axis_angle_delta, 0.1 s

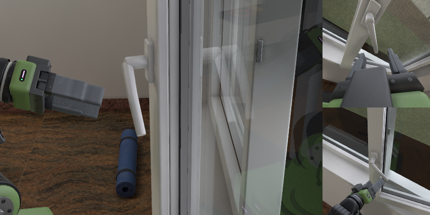R 229 -70 1426, 95 -12 -28, 10 -73 67, 60. Camera 235 -829 1786, 12 89 -44, 99 -14 -1

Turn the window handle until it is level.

position: 1.0 -0.1 -0.4; rotation: 0.44 0.55 -0.71 0.1
